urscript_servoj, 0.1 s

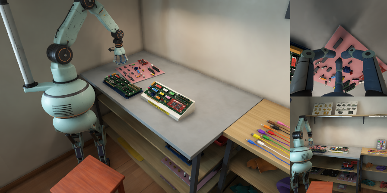R joints 44 36 106 10 33 5, 334 -341 61, 0 0 -100, 55 -83 0, 16, tips 0 -17 133, 13 8 132, -13 9 132. Torso joints 281. Base. Camera -1304 -469 805, 83 -2 -55, -7 -100 -6
servoj([0.7645, 0.6275, 1.8481, 0.1734, 0.5795, 0.0795])
rq_move(227)
set_thumb([0.000, -0.017, 0.133])
set_index([0.013, 0.008, 0.132])
set_middle([-0.013, 0.009, 0.132])
set_torso([0.281])
set_base([0.000, 0.000, 0.0000])

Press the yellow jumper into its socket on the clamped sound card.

servoj([0.8246, 0.6331, 1.7859, 0.1533, 0.6423, 0.0678])
rq_move(226)
set_thumb([0.000, -0.016, 0.133])
set_base([0.000, 0.000, -0.0002])
